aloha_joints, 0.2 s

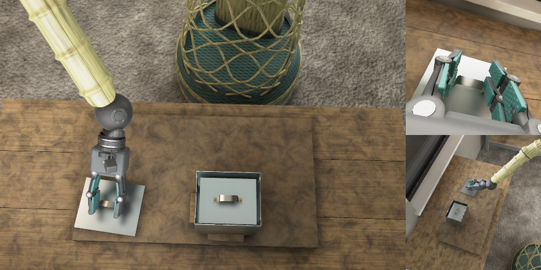R joints 121 21 33 104 25 36 122, 916 -87 75, 81 15 -56, 18 -98 0, 47. Torso joints 521. Camera 1066 220 1162, -34 -13 -93, -33 94 -1
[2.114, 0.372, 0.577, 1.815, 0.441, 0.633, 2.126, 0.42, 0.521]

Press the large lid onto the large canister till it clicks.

[2.126, 0.373, 0.576, 1.820, 0.450, 0.630, 2.123, 0.31, 0.521]
